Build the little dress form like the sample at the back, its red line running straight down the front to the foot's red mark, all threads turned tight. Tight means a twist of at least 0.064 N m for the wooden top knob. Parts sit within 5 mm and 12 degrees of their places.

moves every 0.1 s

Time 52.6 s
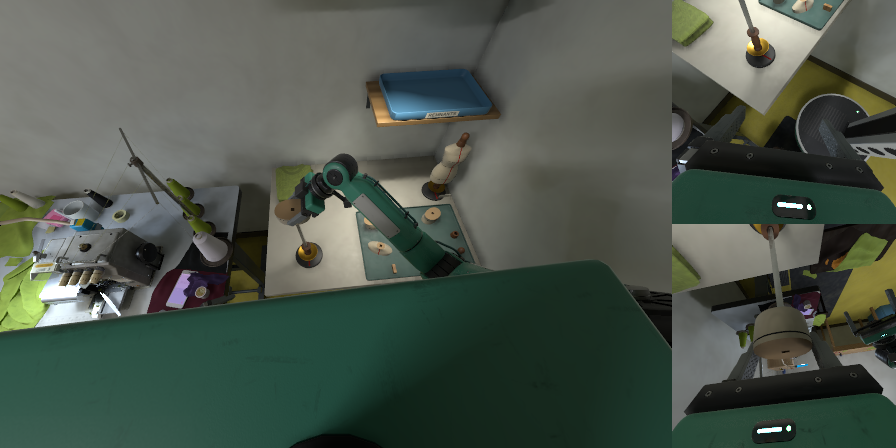C560 R465645342431572493509499400072e567642294 L430679276549574546553517417110e407619160

R499506499
R499506498
R499506498
R499505499
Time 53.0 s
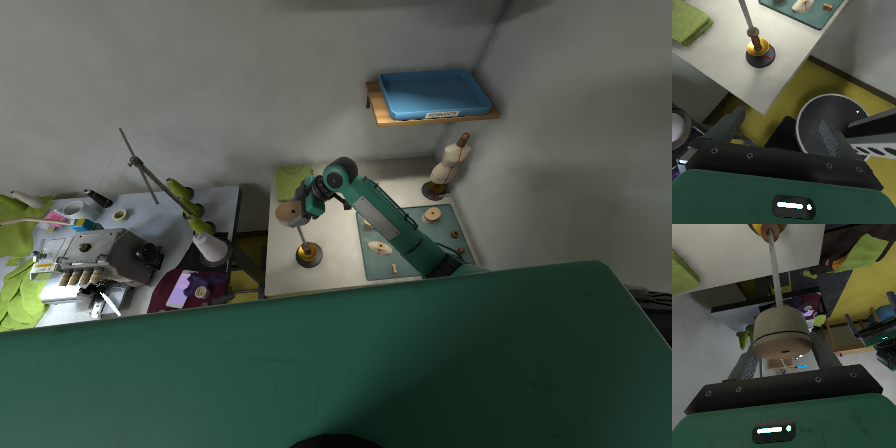C560 R465648342431572493509499400072e567642293 L430679277549574546553517417110e407619160

R499505499
R499506499
hold
R498502499
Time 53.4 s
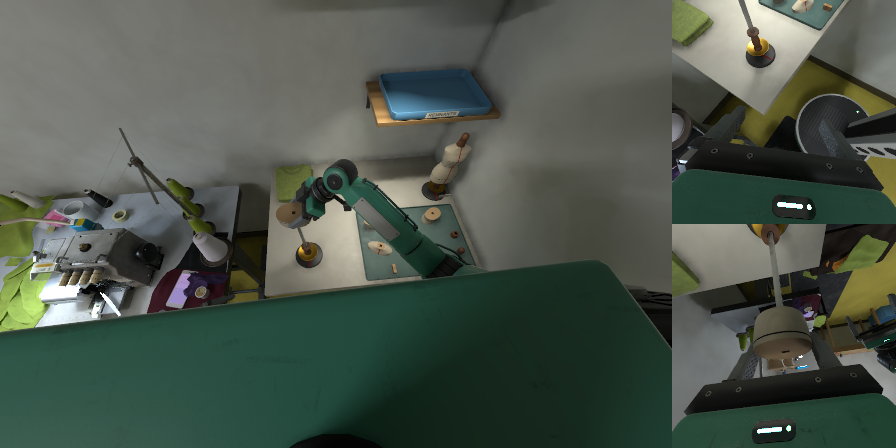C560 R465649342431572493509499400072e568643293 L430679276549574546553517417110e407619160

hold
hold
hold
R500508499
R500517499
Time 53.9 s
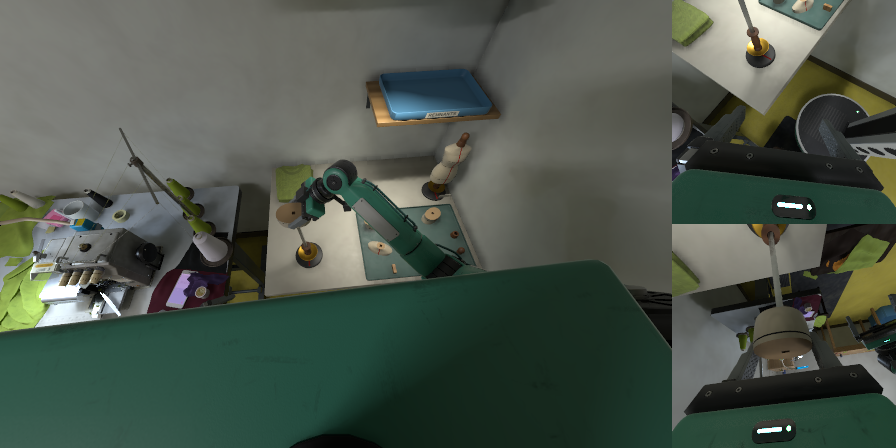C560 R465651342431572494509499400072e568643292 L430679277549574546553517417110e407619160

R501529498
R501541498500501500500
R501548499
R501549499
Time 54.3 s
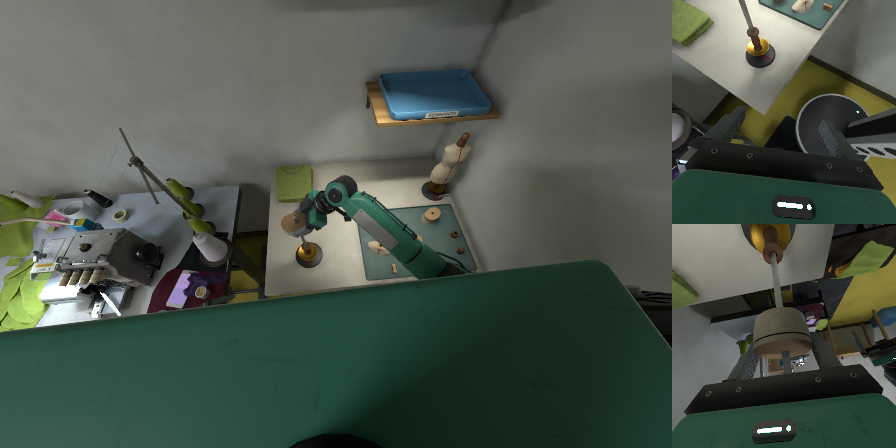C560 R466666342431572494508499400072e570645287 L430680277549574546553517417110e407619160

R501550499e505506483
R502548499e503505485
R502546498
R502543498
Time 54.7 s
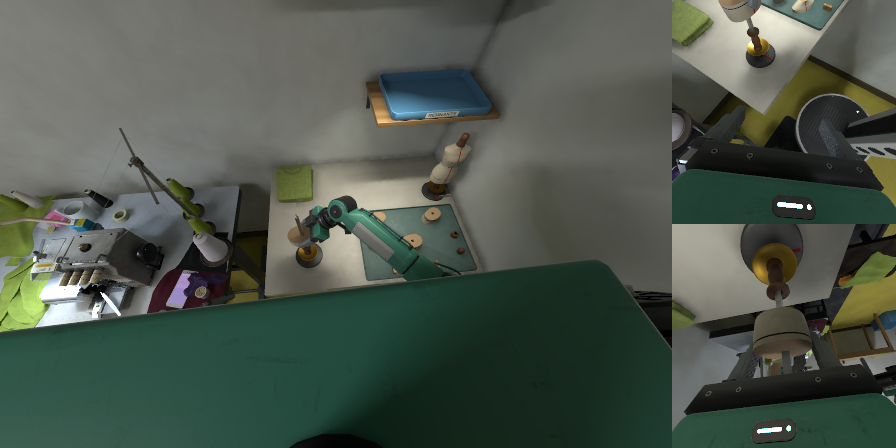C560 R467688342431572494508499400072e569647282 L430680277549574546553517417110e407619160

R501535499
R501525500
R500516499
R499509499
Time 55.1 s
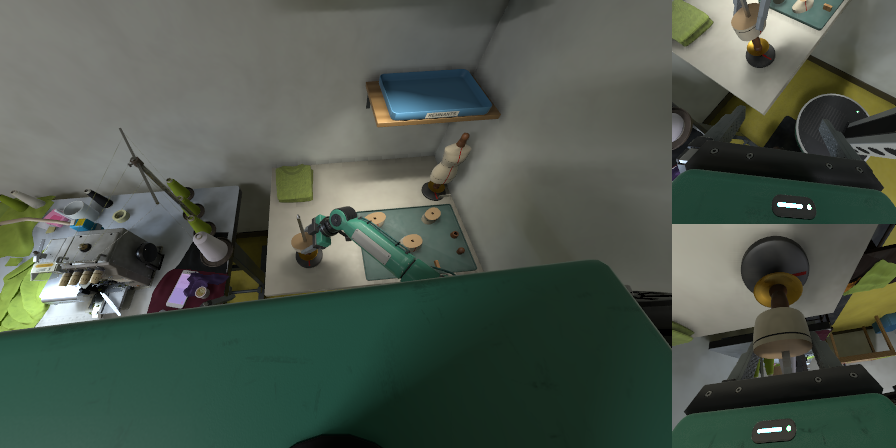C560 R467700342431572494508499400072e568648280 L430680277549574546553517417110e407619160

R499504499
hold
hold
R499501499500500500523
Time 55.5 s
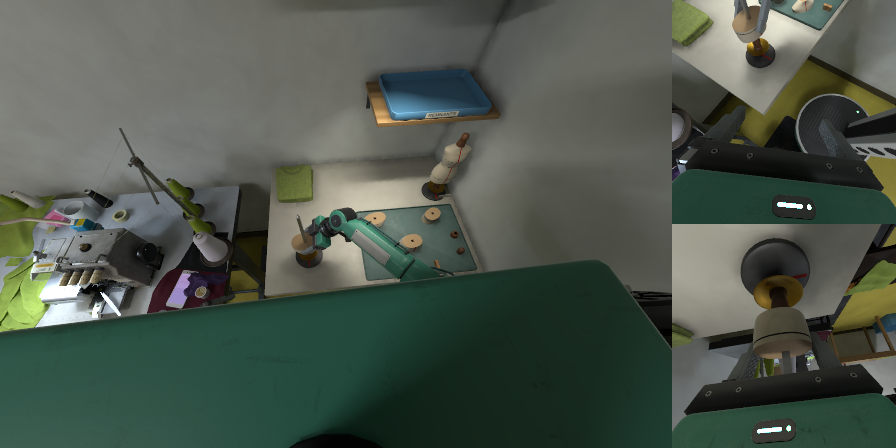C560 R467700342431572494508499400072e567648280 L430680277549574546553517417110e407619160

R499500499
R499499499
R500499499
R507498499
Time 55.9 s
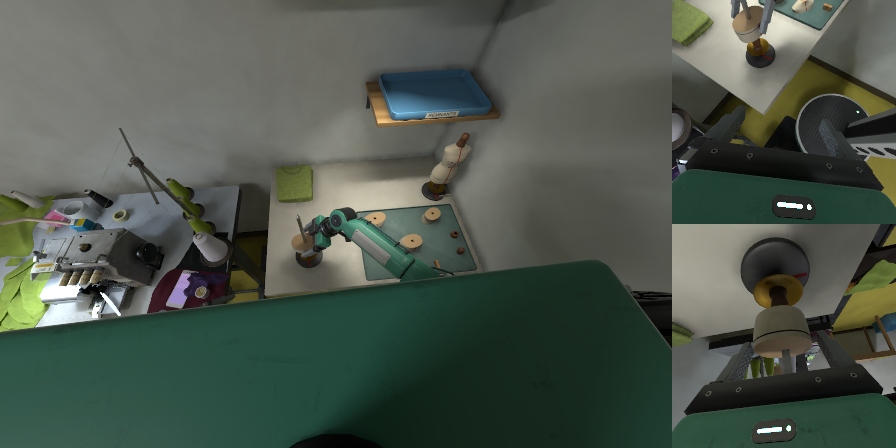C560 R468700342431572494508499400095e568648280 L430680277549574546553517417110e407619160

R515497500
R526494501
R537491502
R546491503500499500500
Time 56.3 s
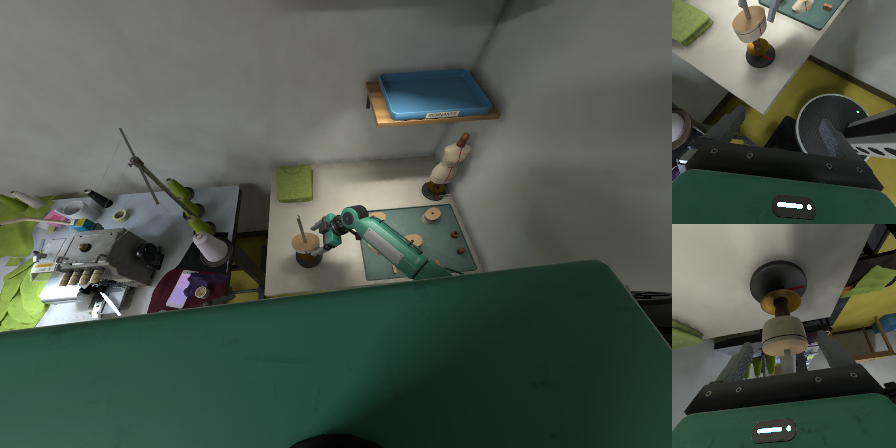C560 R479697343431572494508499400095e577647279 L430680277549574546553517417110e407619160

R553494504500498500500
R557499505500497500500
R559503505500496500500e539489493
R560504506500496500500
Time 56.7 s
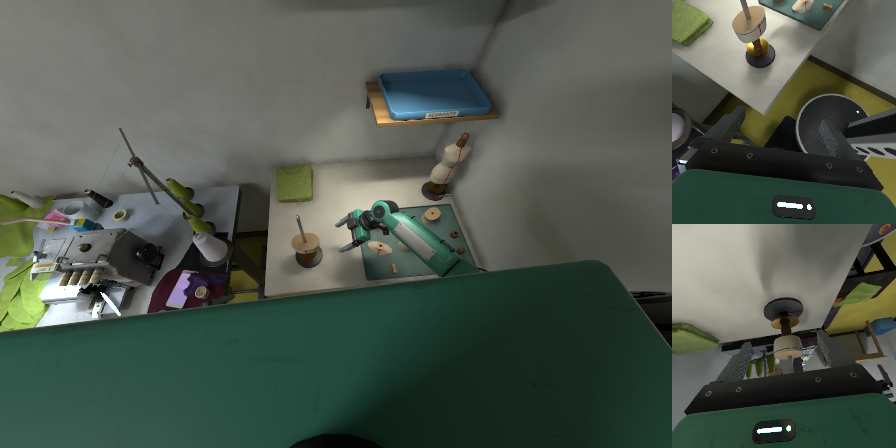C560 R504696346432573492512500401095e594643277 L430680277549574546553517417110e407619160

R561505505500496499500
R561505505501496499500
R561505505501495499500
R560504506500496499500
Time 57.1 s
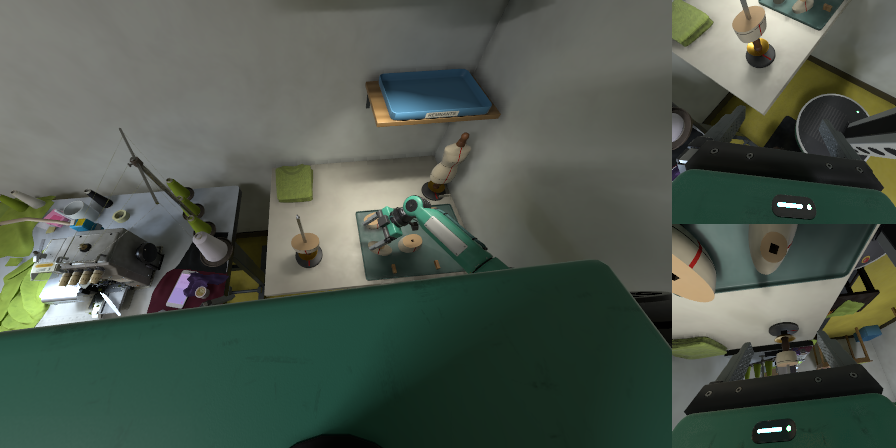C560 R532698348433573488519500402095e608637275 L429679277549574546553517417110e406619160

R560504507500496500500
R560505505500496500500
R560506505500496499500
R555512505500497499500
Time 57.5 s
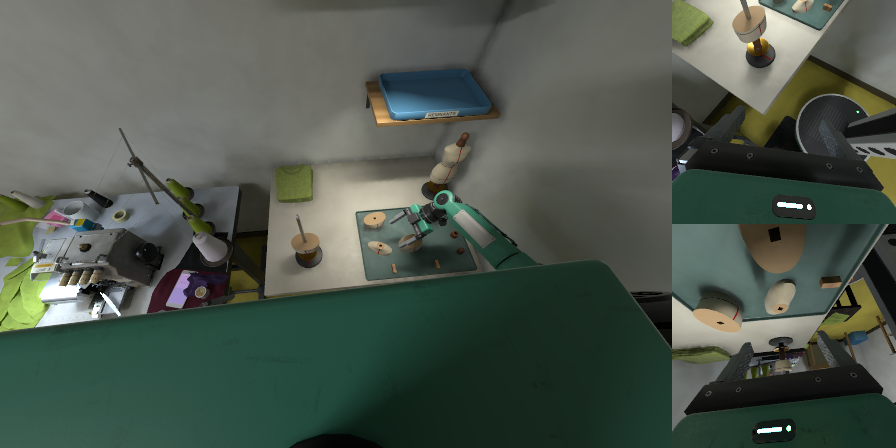C560 R559700352434574483525500403095e617630276 L429679277549574546553517417110e406619160

R548520505500498499500
R536526503
R524528502
R513524500
